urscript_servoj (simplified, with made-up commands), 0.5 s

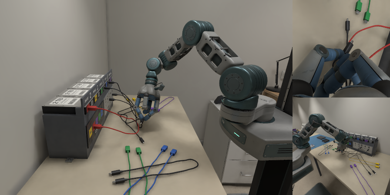R joints -35 95 47 89 -51 56 1, 507 -106 67, 20 53 -83, 94 -35 0, 0, tips 0 -4 154, -23 0 95, 0 11 154, 16 0 125. Torso joints 581. Base. Camera 574 665 434, -9 -94 -33, -100 8 3
servoj([-0.6033, 1.6574, 0.8249, 1.5525, -0.8984, 0.9843, 0.0131])
rq_move(255)
set_thumb([0.000, -0.004, 0.154])
set_index([-0.023, 0.000, 0.095])
set_middle([0.000, 0.011, 0.154])
set_ring([0.016, 0.000, 0.125])
set_torso([0.581])
set_base([0.000, 0.000, 0.0000])

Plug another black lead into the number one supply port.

servoj([-0.6176, 1.7853, 0.7537, 1.7089, -0.8397, 0.7719, 0.1495])
set_thumb([0.000, 0.006, 0.148])
set_index([-0.024, 0.000, 0.098])
set_middle([0.000, 0.001, 0.148])
set_ring([0.020, 0.000, 0.120])
set_torso([0.580])
set_base([0.000, 0.000, 0.0003])
